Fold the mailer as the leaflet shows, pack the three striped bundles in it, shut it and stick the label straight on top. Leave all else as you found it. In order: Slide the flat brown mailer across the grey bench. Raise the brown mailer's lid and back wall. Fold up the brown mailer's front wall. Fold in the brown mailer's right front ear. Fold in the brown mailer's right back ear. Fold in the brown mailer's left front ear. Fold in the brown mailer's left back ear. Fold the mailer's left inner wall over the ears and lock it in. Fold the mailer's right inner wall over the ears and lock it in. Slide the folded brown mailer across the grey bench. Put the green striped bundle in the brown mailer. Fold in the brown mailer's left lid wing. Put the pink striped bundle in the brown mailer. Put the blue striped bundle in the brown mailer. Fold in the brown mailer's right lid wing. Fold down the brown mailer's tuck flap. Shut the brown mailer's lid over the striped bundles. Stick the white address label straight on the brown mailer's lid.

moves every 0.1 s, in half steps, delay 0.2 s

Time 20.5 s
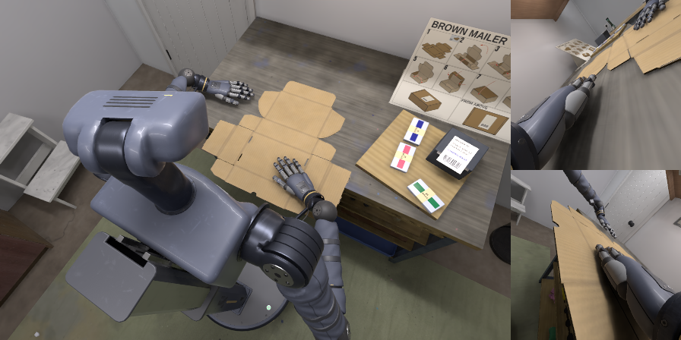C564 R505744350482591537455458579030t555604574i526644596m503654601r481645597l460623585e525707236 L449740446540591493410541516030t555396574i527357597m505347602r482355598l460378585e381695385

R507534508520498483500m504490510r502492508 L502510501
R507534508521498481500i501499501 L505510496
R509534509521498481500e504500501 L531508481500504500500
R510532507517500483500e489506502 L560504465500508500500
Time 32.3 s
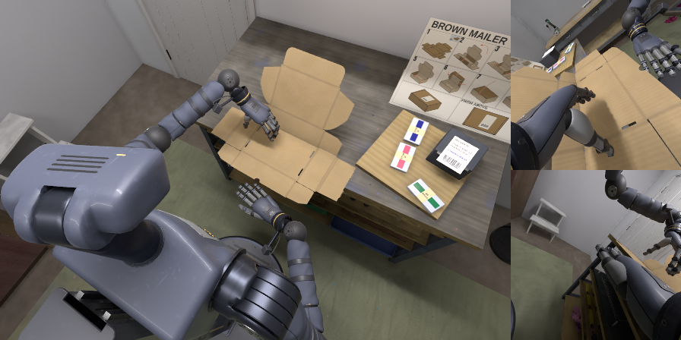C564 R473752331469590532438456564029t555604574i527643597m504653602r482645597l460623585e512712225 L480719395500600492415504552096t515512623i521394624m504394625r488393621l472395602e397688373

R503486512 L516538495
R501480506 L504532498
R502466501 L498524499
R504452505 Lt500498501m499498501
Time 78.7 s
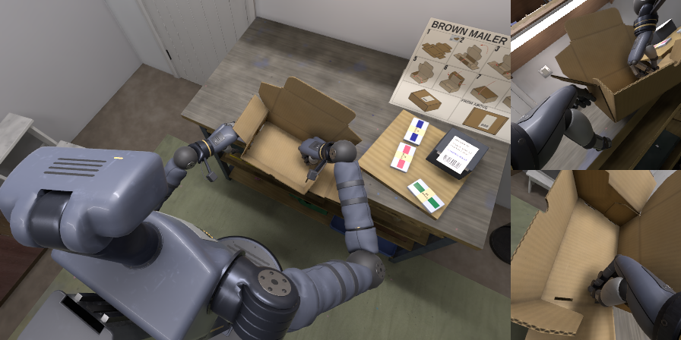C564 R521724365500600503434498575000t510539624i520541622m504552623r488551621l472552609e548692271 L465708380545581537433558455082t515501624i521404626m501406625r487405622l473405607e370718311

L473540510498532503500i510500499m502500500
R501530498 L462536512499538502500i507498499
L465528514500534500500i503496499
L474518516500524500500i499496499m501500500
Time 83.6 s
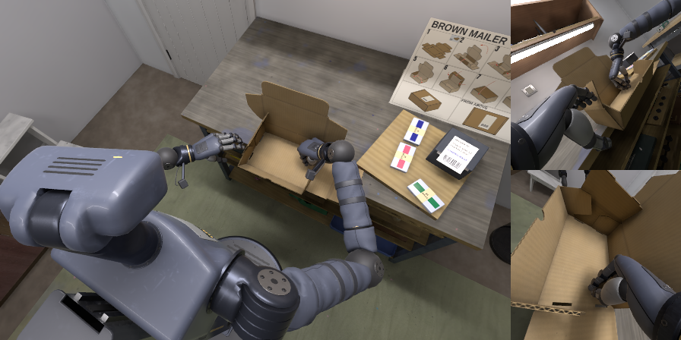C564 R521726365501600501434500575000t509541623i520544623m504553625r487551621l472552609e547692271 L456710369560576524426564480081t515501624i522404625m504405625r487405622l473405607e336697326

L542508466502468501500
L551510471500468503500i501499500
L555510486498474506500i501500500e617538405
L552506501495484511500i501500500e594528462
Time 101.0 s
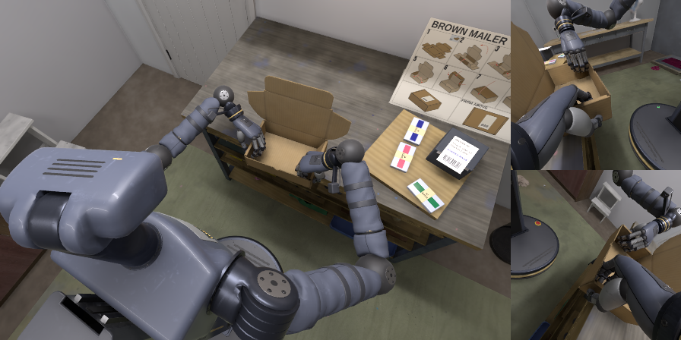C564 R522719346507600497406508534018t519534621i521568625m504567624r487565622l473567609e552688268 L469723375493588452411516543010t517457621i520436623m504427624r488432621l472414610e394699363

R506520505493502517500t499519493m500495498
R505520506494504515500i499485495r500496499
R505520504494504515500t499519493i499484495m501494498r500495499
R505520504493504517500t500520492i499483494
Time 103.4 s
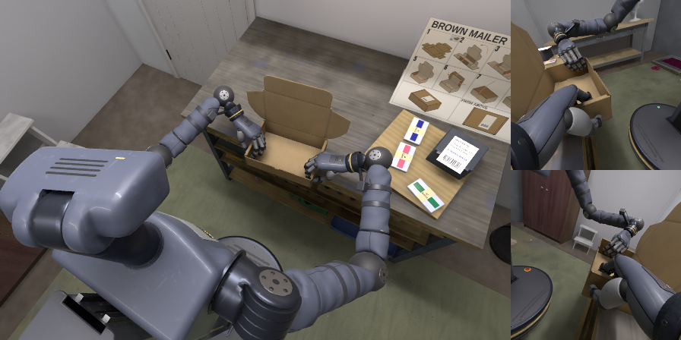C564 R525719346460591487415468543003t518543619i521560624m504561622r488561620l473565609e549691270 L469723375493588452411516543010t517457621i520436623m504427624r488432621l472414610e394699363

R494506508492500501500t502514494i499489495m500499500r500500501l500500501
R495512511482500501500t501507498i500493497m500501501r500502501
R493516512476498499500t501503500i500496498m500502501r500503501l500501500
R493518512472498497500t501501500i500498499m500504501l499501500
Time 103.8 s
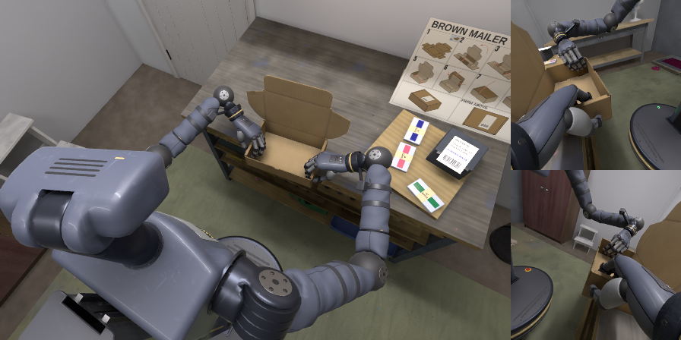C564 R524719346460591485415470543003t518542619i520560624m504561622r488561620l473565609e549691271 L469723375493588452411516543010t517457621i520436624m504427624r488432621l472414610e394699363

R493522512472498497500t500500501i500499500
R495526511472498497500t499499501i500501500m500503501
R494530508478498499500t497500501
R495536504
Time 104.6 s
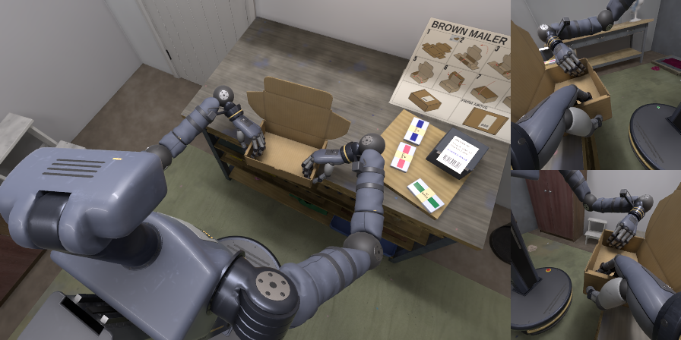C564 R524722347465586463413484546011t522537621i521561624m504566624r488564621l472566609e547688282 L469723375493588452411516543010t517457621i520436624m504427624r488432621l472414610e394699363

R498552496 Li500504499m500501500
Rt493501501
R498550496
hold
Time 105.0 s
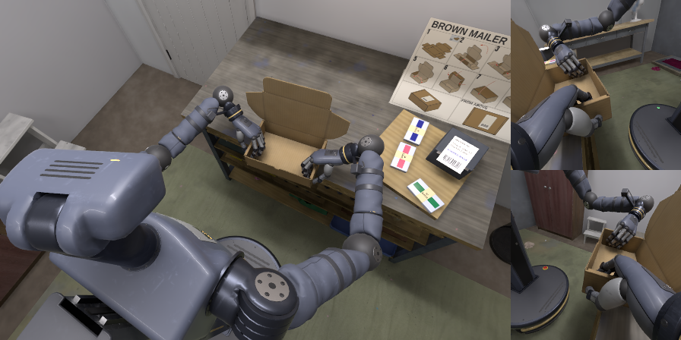C564 R524723348466588467412484545013t523537620i521562624m504567624r488564621l472566609e547688281 L469723375493587452411516542010t517456621i520436624m504427624r488432621l472414610e394699363

Rt494502500 Lt500490497
R499540494t494509497i500496499m500498499r500499500 L505524496489496509500t500496499i500502500
R499528494t495511497i500495499 L508514496489492509500t500501500i500499500
R499516494480500507500t495512497i500494499m500496500r500497499l501499500 L511506495488490506500t500501500i500498500m500498500r500498500l500499500
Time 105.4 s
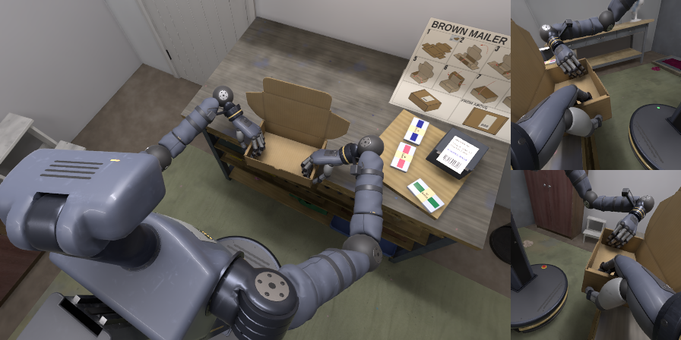C564 R524723348467589468412484545014t523536621i521563624m504567624r488564621l471566609e547688281 L469723375493587452411516542010t516456621i520436624m504428624r488432621l472414610e394699363

R501506496t496512496m500496500e500492510 L511500495489490505500t501501499i500496500m500496500r500496500l500497500
R495506504t497513496i500495499m500496500 L509500509500496500500t501501499i500495500m500495500r500495500l500496499
R491508513490506507500t498514495i500494498m500496499l501499500 L506502526512502494500t501510500i500495500l500495499
R487510521491508506500t498515495 L502504538519504487500t500514501i500496501m500499501l500496498
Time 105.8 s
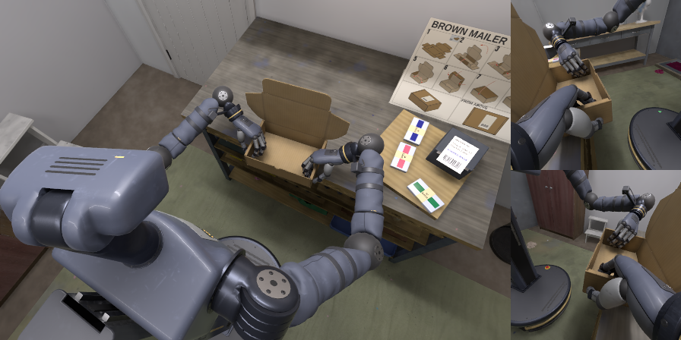C564 R524722348467587464412485545008t520537622i521559623m504563624r488561621l472565609e548688281 L470721375494586449408515537018t515463623i520434624m504426624r488430621l472412609e393700362

R487510525492506504500i500493498m500498500l500499500 L501506543522506487500t500516501m500502501l500499500
R487512525492506504500i499490497m500498500 L499506546522506487500t500509501i501498501m500504501l500502501
R488512523t498514495i499489497m500497500l499499500 L500506544523506485500t500503501m500504500l499501500
R488512523493504502500 L499506542525508486500l500505501
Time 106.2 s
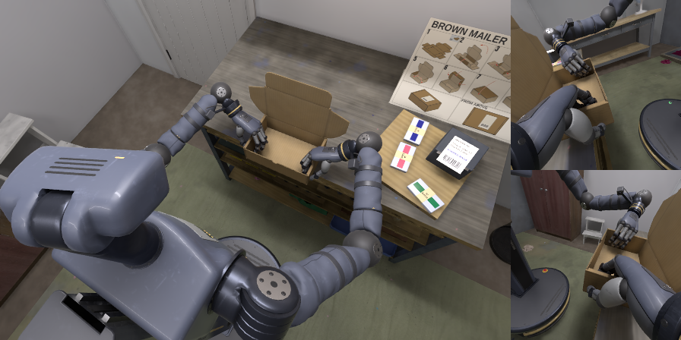C564 R522722351465586464414485549005t520540622i521560624m504560623r488561621l472564609e546687283 L471721382499592461411517542036t515476623i520429625m504423625r488427621l473409609e393698364

R487512525493504502500t498516494i500489496m500497499 L499506542525508486500l500506500
R487512525492504504500i500488496m500497499l500499500 L498508543525506486500l500505500
R486512522492504504500t499516493 L496508542525506486500l500506499
R491512516l500499500 L498506530517504490500l500505499
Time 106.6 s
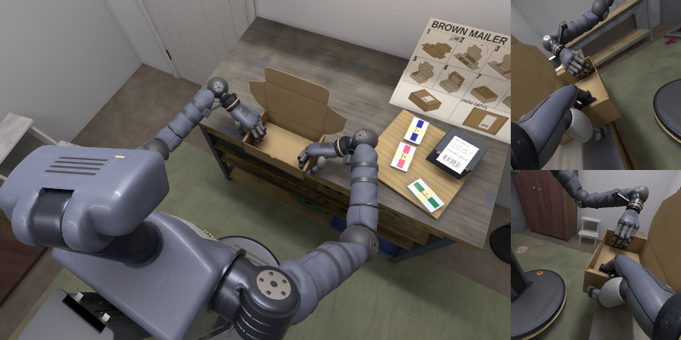C564 R519722356463586466416485552004t520539623i520559624m504559624r488561621l472563609e545687286 L471722391508597479415518550038t516480624i521428625m504427625r488427621l473416611e392696366

L499506514l500505499
R498512503
R498512503
hold
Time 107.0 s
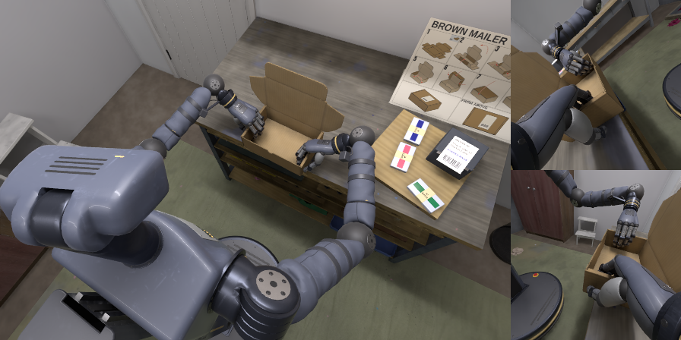C564 R518722359462586467417484554004t520540623i521559625m504559624r488561621l472562609e544687288 L470722398514599491418517554038t516480624i521428625m504427625r488427621l473423609e390696366

hold
Rt499517493i499487495m500496499l499499500
L501508506
hold
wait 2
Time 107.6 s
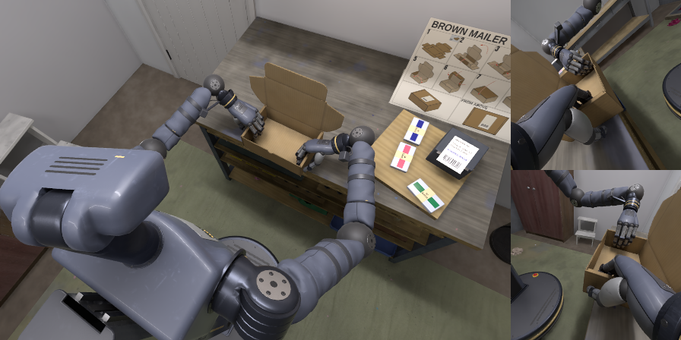C564 R518722359462586467417484554004t520539623i520559625m504558624r488561621l471562609e544687288 L470723398514599491418517554038t516480624i521428625m504427625r488427621l473424609e390696366

B502500500
B510500500
B524500500
B539500500
B550500500
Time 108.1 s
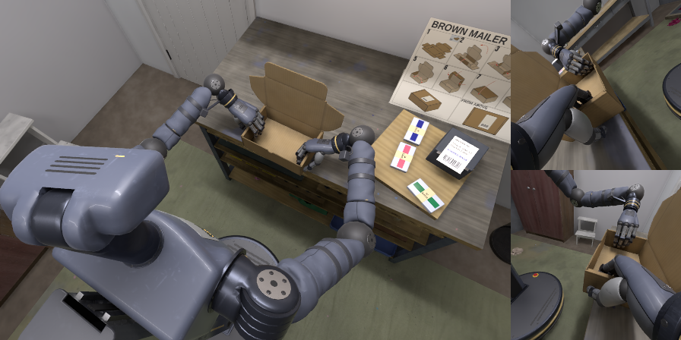C564 R518722360462586467417484554004t520539623i520559625m504558624r488561621l471561609e544687290 L471722399515599491418517554038t516480624i521428625m504427625r488427621l473424609e391696368

B556500500
B557500500
B554500500
Rt500518492i500487495 B546500500
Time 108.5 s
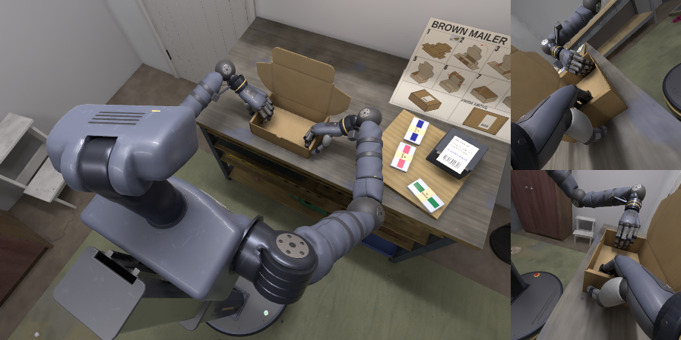C564 R528722378462586466417485553004t520539623i520558625m504558624r488561621l471561609e554687308 L481723417514599491418517554038t516480624i521428625m504427625r488427621l473424609e401696385

B534500500
B519500500
hold
hold
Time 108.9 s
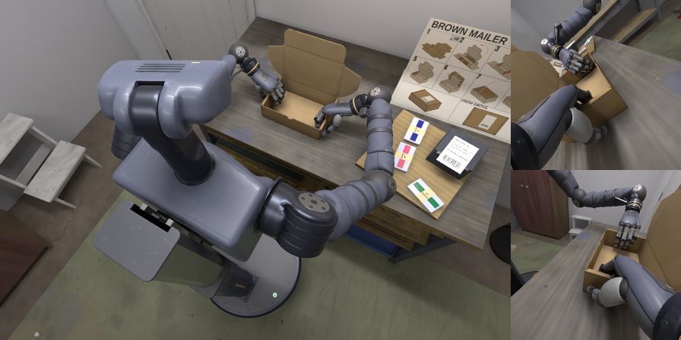C564 R538722396463586466416485553004t521539623i520558625m504558624r488561621l471561609e564687325 L491723435514599490418517554038t516480624i521428625m504427625r488427621l473424609e411696403

hold
hold
R502504501500500500500
R502504501 Le487488511
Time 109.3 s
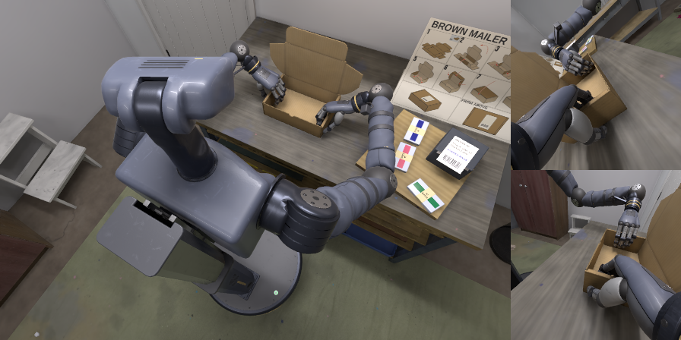C564 R539722397463586466416485553004t520539623i520558625m504558624r488561621l471561609e565687327 L492723436514599491418517554038t516480624i521428625m504427625r488427621l473424609e412696404

Le473476523
Rt499516494 Le470468528
Rt500518492i500486494 L500502500e471466526
Le474464526
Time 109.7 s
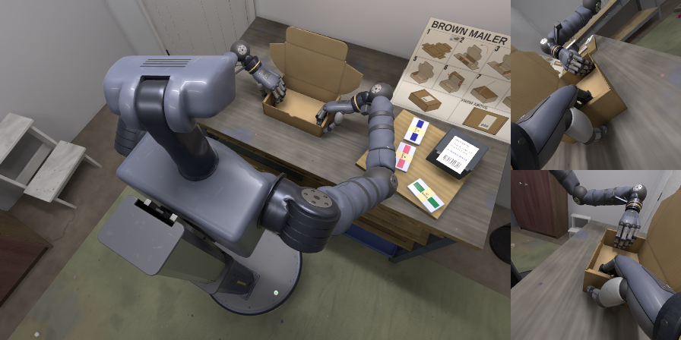C564 R539722397464587467416485552004t520539623i520558625m504558624r488561621l471561609e565687327 L492723436514599491418517554038t516480624i521428625m504427625r488427621l473424609e409693407

Rt500519492i500486495 Le477464525
Ri499486495 Le482468521
hold
hold
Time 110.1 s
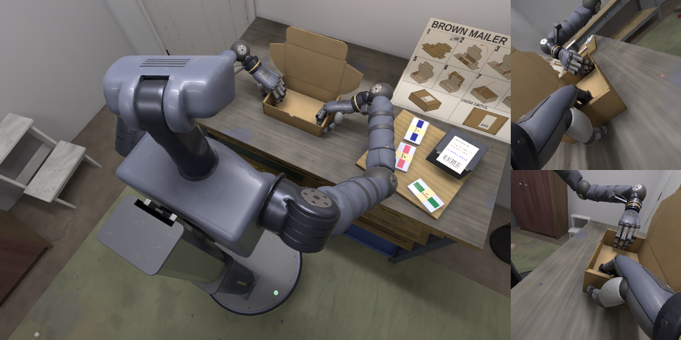C564 R539722397463587467416485553004t520539623i521558625m504558624r488561621l471561609e565687327 L492723436514599491418517554038t516480624i521428625m504427625r488427621l473424609e403685412

hold
Rt500512496i500491497m500498499
R502502501t500502500i500498500m500499500
Rt500499500i500501500m500501500r500501500l500501500
R501502498t500498500i500502500m500503500r500503500l500503500
R501500498t500497500i500503500m500504500r500505500l500504500
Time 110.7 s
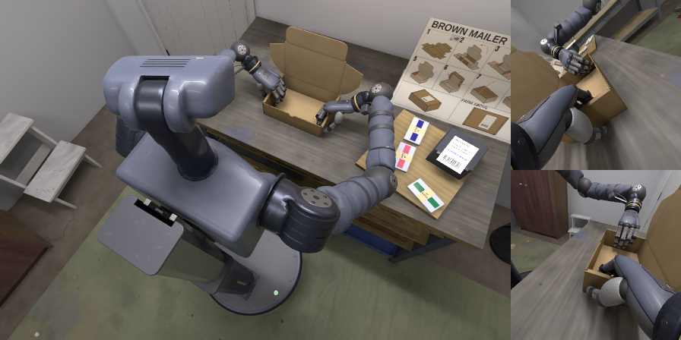C564 R539722397463587466416485553006t520538624i521559625m503559625r488561621l471561609e565687327 L492723436514599490418517554038t516480624i521428625m504427625r488427621l473424609e402683413

R500496500500500500500t499493500i500506500m500506500r500507500l500506500
R498480499508502489500t497483501i500514500m500514501r500513501l500513500
R497462498518502479500t496476501i500521500m500521501r500520501l499520500
R496454495523502475500t497473500i500525500m500526500r500525501l499523499
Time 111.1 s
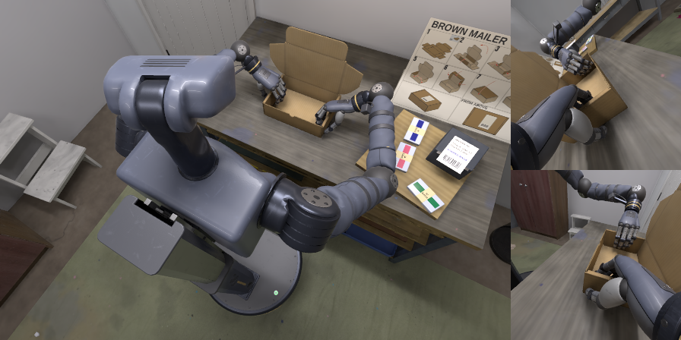C564 R539721397464587467416486553017t520532624i521564625m503565625r488568621l471567609e565687327 L492723436514599490418517554038t516480624i521428625m504427625r488427621l473424609e402683413

R496454495524502473500t498479500i500519500m500519500l501515498
R500454493524502473500l503506498
R504456488523500475500l502504498
R518460476522494477500t499498500m501501500
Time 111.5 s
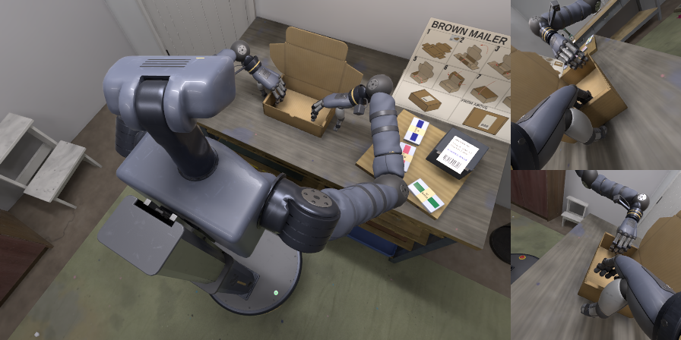C564 R539711397482597484415493552075t516503625i521592626m503593625r487594622l471591609e570686320 L492723436514599490418517554038t516480624i521428625m504427625r488427621l473424609e402683413

R536464462520486480500
R556478444511476488500
R568496434504470495500
R575502431500468500500
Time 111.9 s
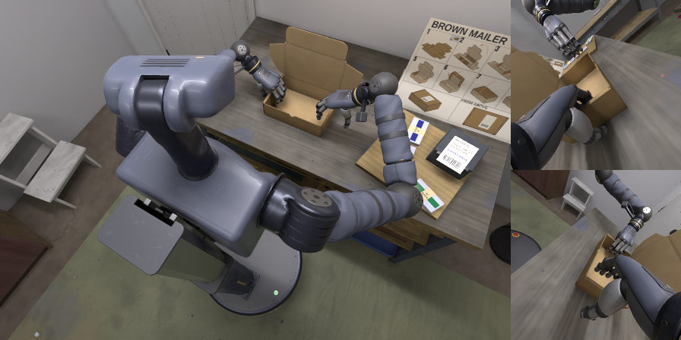C564 R545702391499600499411500545080t515499625i521594626m504594625r487595622l473593608e576682312 L492723436514598490418517554038t516480624i521428625m504427625r488427621l473424609e402684413

R575502428499468502500
R575502428499468502500
R574502430500468500500e525464456
R575502431498468499500e527452456
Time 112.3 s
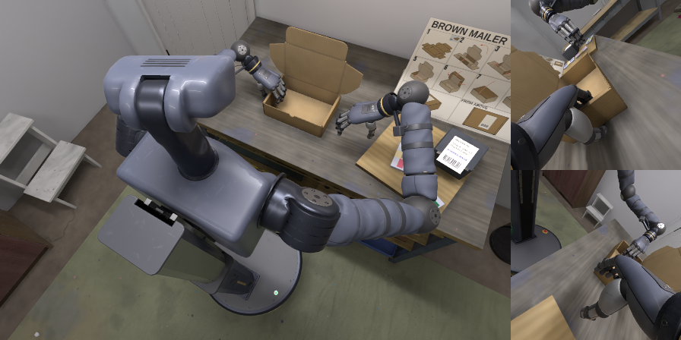C564 R561702376500600500403500523080t515499625i521594626m504594625r487595622l473593608e581678301 L492723436514599490418517554038t516480624i521428625m504427625r488427621l473424609e402684413

R575502431498470499500e526442457
R575502431499470502500e522442459
R574502430499468502500e518448466
R574502430500468500500e515448469
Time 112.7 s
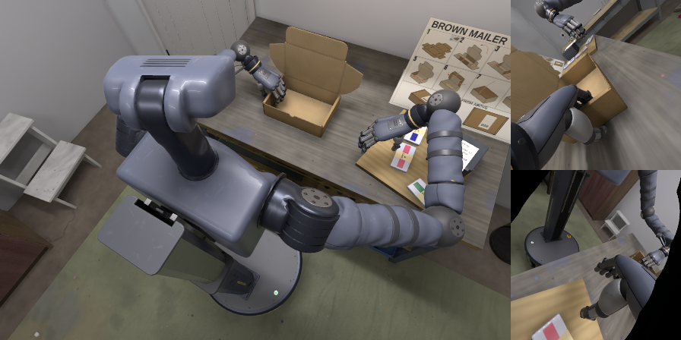C564 R578702361500600500400500499080t515499625i521594626m504594625r487595622l473593608e587668291 L492723436514599490418517554038t516480624i521428625m504427625r488427621l473424609e402683413

R574502430500468500500e512452474
R575502431498468499500e507460478
R575504431498468499500e504466481
R574504433498468499500e505458484
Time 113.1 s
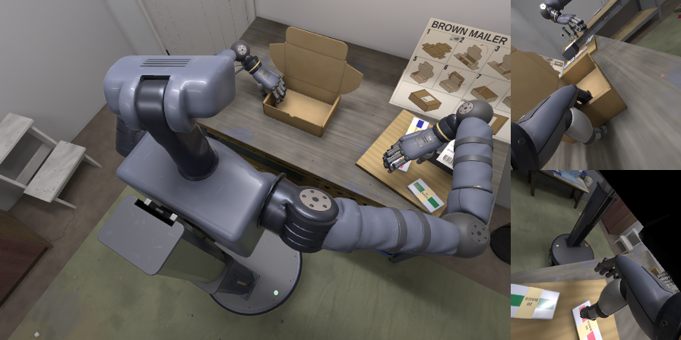C564 R595702345499600500403499475080t515499625i521594626m504594625r487595622l473593608e590657284 L492723436514599490418517554038t516480624i521428625m504427625r488427621l473424609e402683413

R569510436498470499500e505454489
R549538454492478494500e505476506
R525564476484488491500
R510550493488494493500
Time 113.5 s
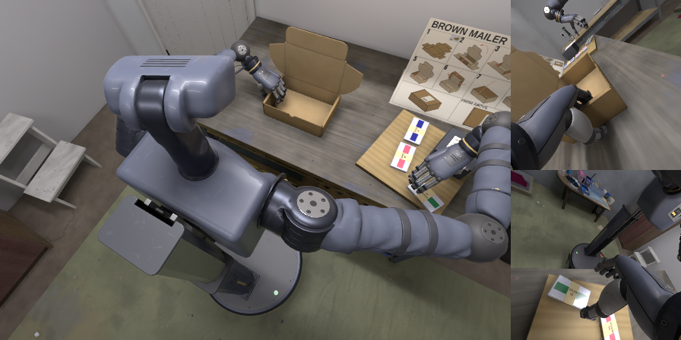C564 R610703331500600499411500455080t515499625i521594626m504594625r487595622l473593608e591648281 L492723436514599490418517554038t516480624i521428625m504427625r488427621l473424609e402684413

R502520501
hold
hold
R498502499
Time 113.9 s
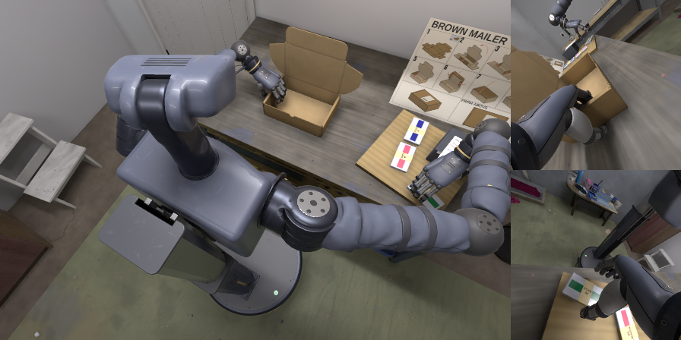C564 R612711329504600492413499451080t515499625i521594626m504594625r487595622l473593608e591649283 L492723436514599490418517554038t516480624i521428625m504427625r488427621l473424609e402683413

hold
R500512500t500504500i500496500m500495500r500496500l500494501
R501528498
R501538498i500496500m500495500r500496500l499495501
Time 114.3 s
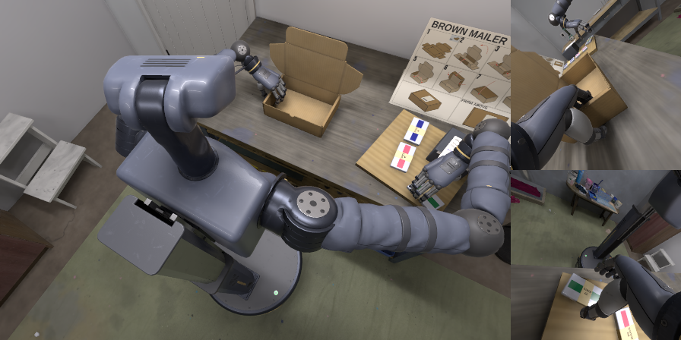C564 R612712329504600492413500451080t515499625i521594626m504594625r487595622l473593608e591649283 L492723436514599490418517554038t516480624i521428625m504427625r488427621l473424609e402683413

R500538500t500503500i500496500m500495500r500496500l499500499
R500532500t500503500i500496500m500495500r500496500l499502499
R500522500t500503500i500496500m500495500r500495500l499503498
R500512500t500503500i500496500m500495500r500495500l499504498
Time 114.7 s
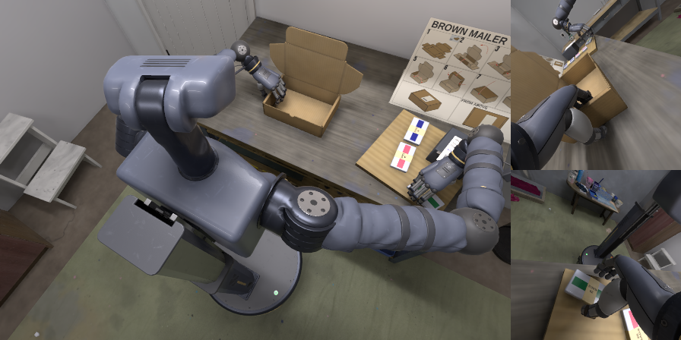C564 R612718328504600492413499451070t515503625i521589626m504588626r488590622l474583611e591652285 L492723436514599490418517554038t516480624i521428625m504427625r488427621l473424609e402683413

R500506500t500503500i500496500m500495500r500495500l499504498
R500504500t500503500i500496500m500495500r500495500l499508498
R500504500t500504500i500495500m500495500r500495500
R500506500t500504500i500495500m500495500r500495500
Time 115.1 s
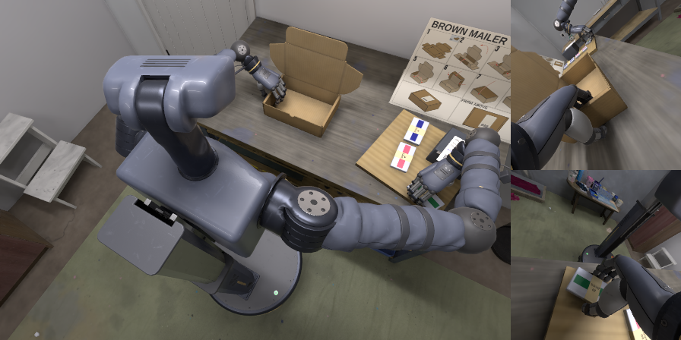C564 R612721328504600492413500451059t515507625i521583626m504581626r488583622l474583611e591653285 L492723436514599490418517554038t516480624i521428625m504427625r488427621l473424609e402683413

Rt500504500i500495500m500495500r500495500
R500504500t500499500i500495500m499500500r500495500
R500504500i500499500m500499500r500494500l500501500
Rt500508499i500497499m500497499r500499500
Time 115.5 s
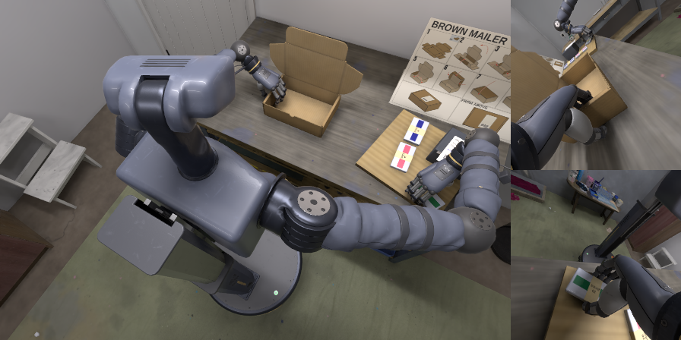C564 R612722328504600492413500451052t515510625i521577626m504577626r488577622l473590609e591653285 L492723436514599490418517554038t516480624i521428625m504427625r488427621l473424609e402683413

Rt501518499i500494499m500495499r500499499l500499500
Rt501523497i500491498m500494498r500498499
hold
R500496500t500522497i500489498m500492498r500498500 L500496500500498500500t499504500i500495500m500496500r500495500l500496500
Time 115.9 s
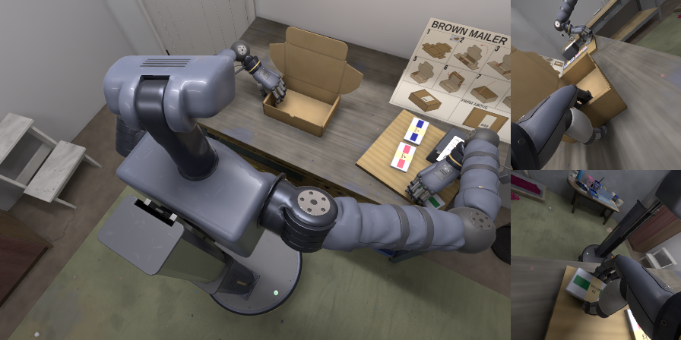C564 R612722329504600492413500451050t516510625i521576625m504576625r487576622l473588610e591653285 L492723436514599490418517554038t516480624i521428625m504427625r488427621l473424609e402683413

R500458500505500504500 L503466502500492500500t499505500i500494500m500495500r500494500l500495500
R497416500509502504500l499504499 L506434505501482498500
R487404511509512504500 L508420503503478500500t500502500
R475416524509522504500 L504426505503476500500
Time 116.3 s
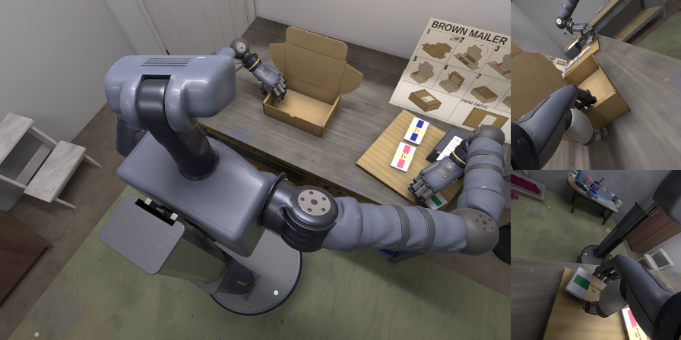C564 R613715329503600495413500451050t516511625i521576625m504576625r487576622l473586610e591652284 L493718437515599491415517551046t515483624i521423625m504423625r488422621l473420609e401683414

R464450538505530504500e500484490 L496448512501474498500
R457480545502534501500e501490496 L487470515501472498500e463484500
R453494550500538500500 L480484517501472498500
R452500549500538500500 L475490517504472498500
